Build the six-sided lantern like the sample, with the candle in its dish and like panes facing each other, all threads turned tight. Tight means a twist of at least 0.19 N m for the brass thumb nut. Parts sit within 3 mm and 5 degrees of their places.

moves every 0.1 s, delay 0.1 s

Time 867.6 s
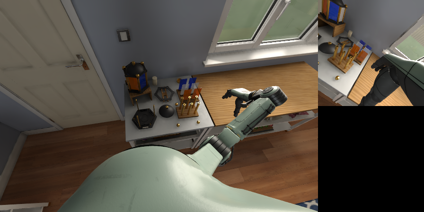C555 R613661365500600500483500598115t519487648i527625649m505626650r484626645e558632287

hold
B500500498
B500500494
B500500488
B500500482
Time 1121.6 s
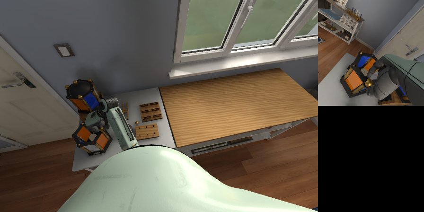C555 R411681335500600500400500496012t508534649i533576650m508554584r487550575e482657273

Rt503509500i497491499
Rt508510499i494490498
Rt509506500i495493498
Ri496495498
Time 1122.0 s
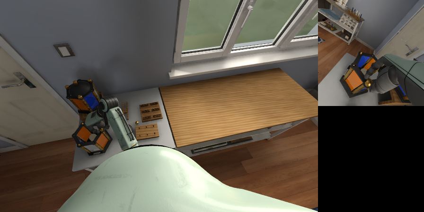C555 R411681335500600500400500496000t504542649i536567650m508554584r487550575e482657274

Rt509504499i496496498
Rt510504499i495496498
Rt511504498i494496497
Rt511505498i493496497
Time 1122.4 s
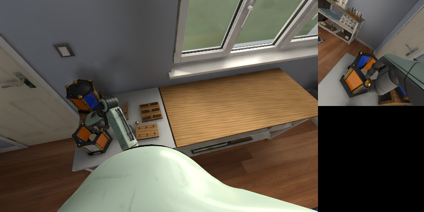C555 R411681335500600500400500496002t507540649i533569650m508554584r487550575e482657274

Rt511506498i493495498
Rt511507498i494494498
Rt510509498i496493498
Rt505500500i497501500
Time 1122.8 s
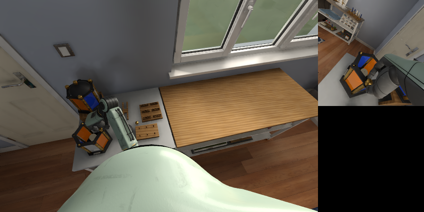C555 R411681335500600500400500496010t516535649i523574650m508554584r487550575e482657273

Rt503497500i499504500
Rt501496500i500505500
Rt497497499i504503499
Rt490500500i510500500
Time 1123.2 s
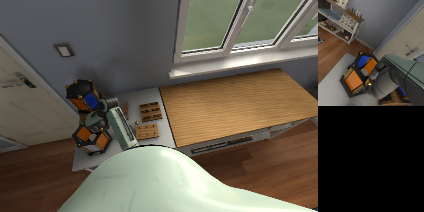C555 R411681335500600500400500496015t520532649i522578650m508554584r487550575e482657274

Rt485505500i514495500
Rt485509500i513492500
Rt492509499i507492499
Rt501510499i500491499
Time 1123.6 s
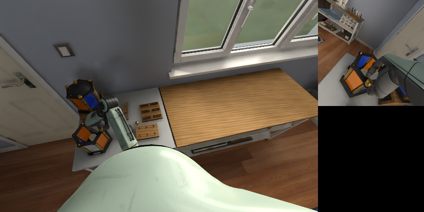C555 R411681335500600500400500496010t505535649i536574650m508554584r487550575e482657273

Rt507510499i495491498
Rt507509499i494491498
Rt508505500i496495499
Rt509504500i496496499
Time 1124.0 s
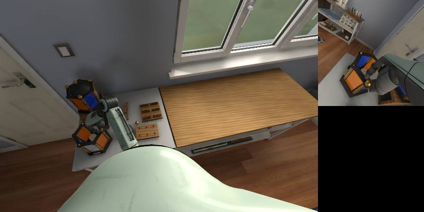C555 R411681335500600500400500496000t505542649i535567650m508554584r487550575e482657273

Rt510504500i495496498
Rt511504499i494497498
Rt511505498i493496497
Rt512506498i494495498
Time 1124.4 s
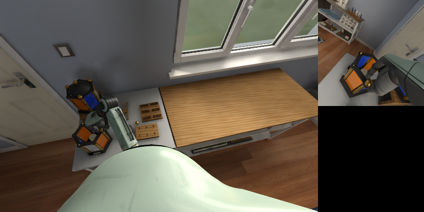C555 R411681335500600500400500496004t508539649i532570650m508554584r487550575e482657274

Rt511507498i494494498
Rt510508498i495493498
hold
Rt504498500i498503500
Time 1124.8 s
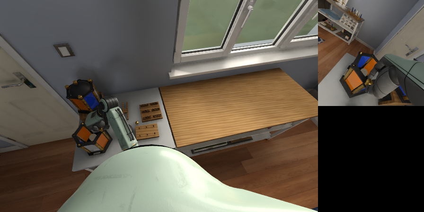C555 R411681335500600500400500496009t517535649i523574651m508554584r487550575e482657273

Rt502495500i500505500
Rt500496500i502505500
Rt492499500i507502500
Rt486504500i512497500
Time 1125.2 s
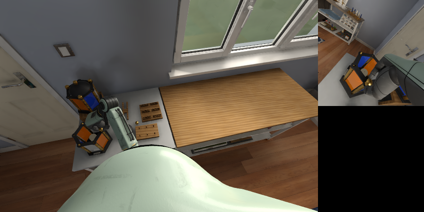C555 R411681335500600500400500496016t519531649i522578651m508554584r487550575e482657274

Rt484508499i515493499
Rt489509499i510492499
Rt497509499i503492499
Rt505509500i497491499
